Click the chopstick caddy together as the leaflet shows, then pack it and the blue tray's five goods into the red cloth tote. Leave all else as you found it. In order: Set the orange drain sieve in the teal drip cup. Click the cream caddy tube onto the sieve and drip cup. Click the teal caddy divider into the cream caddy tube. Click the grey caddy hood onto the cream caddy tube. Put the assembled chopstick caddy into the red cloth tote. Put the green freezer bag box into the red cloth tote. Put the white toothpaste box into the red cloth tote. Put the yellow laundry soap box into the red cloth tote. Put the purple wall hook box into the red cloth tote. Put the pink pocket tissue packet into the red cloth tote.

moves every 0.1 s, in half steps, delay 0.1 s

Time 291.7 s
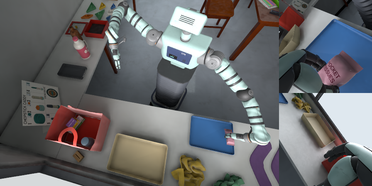C565 R448699405500600500502500400073t513496605i518582606m504582605e459660500 L651777280500600500599500485034t512484605i517436605m503438605e662718342

L449418464500490500500t500498500
L449416464500488500500
L450412467499488502500
L452410468499486502500
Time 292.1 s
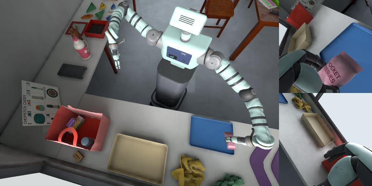C565 R447700405500600500502500400073t513496605i518582606m504582605e459660500 L640759272501600500600499493035t512485605i517436605m503438605e661711339

L453410470499484502500
L453408472499482502500
L453408472500480500500e482458480
L453408472498478499500e480456478
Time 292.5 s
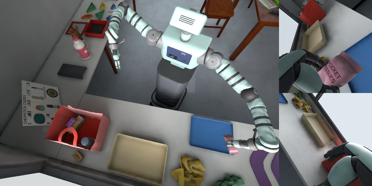C565 R448699405500600500502500400073t513496605i518582606m504582605e459660500 L629739264500600500600500506035t512485605i517436605m503438605e658703335

L446414472497476501500
L443418470499472502500
L446438474500474500500
L453462478498478499500
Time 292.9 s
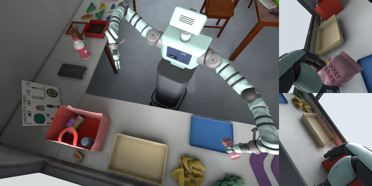C565 R447700405500600500502500400073t513496605i518582606m504582605e459660500 L617721258501600500597499525035t512485605i517436605m503438605e652694331

L470480489497486501500
L490492498
hold
hold
